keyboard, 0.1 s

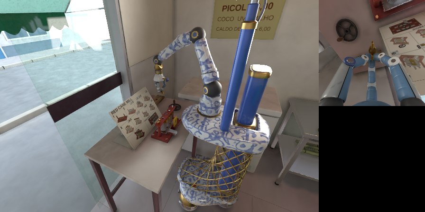R -19 547 1131, 2 100 0, -97 2 -23, 0, tips 0 -8 146, 8 6 146, -5 2 145. Base. Camera 772, -2 53 85, 100 4 0

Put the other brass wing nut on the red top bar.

> d6 f5 s21 q5
